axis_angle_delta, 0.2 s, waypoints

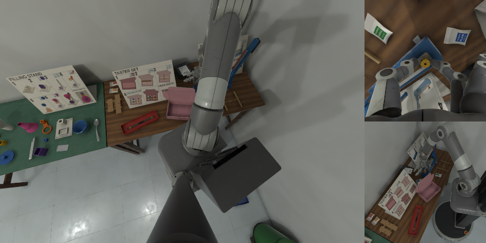R 463 -319 103, 0 0 -100, 86 52 0, 30, tips 0 -28 176, 30 122 159, 0 25 178, -30 124 157. Camera -12 128 913, 31 -19 -93, -51 -86 0

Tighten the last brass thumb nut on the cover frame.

position: -0.1 0.0 0.0; rotation: 0.00 0.00 1.00 27.0; gripper: 2.9; thumb: 0.0 0.2 0.0; index: 0.0 0.2 -0.2; middle: 0.0 -0.2 0.0; ring: 0.0 0.0 0.0
